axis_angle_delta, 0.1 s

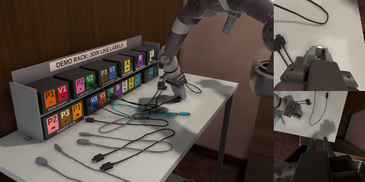R 333 -300 292, 27 11 -96, 35 -94 -1, 29. L 452 -87 17, -17 -39 -90, -92 40 0, 32. Base. Camera 38 977 490, 48 -79 -38, -85 -52 1

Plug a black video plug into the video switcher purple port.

right position: 0.0 0.0 0.0
left position: -0.1 0.0 0.5; rotation: 0.86 -0.30 0.41 0.2; gripper: 3.2
